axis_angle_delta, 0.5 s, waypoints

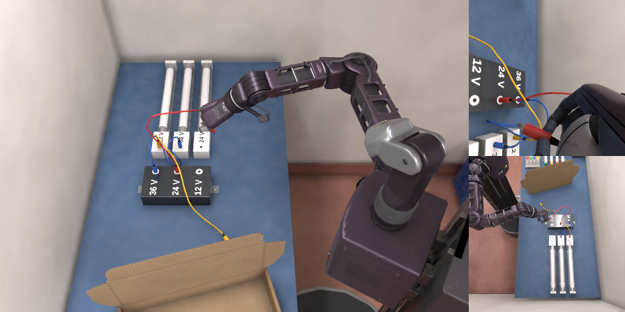R 563 -176 218, 49 -22 -84, 37 93 -3, 1, tips 15 29 90, 15 48 92, 5 37 53, -9 36 47, -18 35 43. Base. Camera 74 487 1211, 31 -50 -81, -86 -51 -1

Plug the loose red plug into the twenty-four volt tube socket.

position: 6.2 -2.7 -10.5; rotation: -0.43 -0.86 -0.27 24.4; gripper: 0.0; thumb: 0.1 1.6 -0.9; index: 0.3 -1.6 -1.1; middle: 0.0 0.0 0.0; ring: 0.0 -0.1 0.0; little: 0.0 0.0 0.0
base: 0.0 0.0 0.0
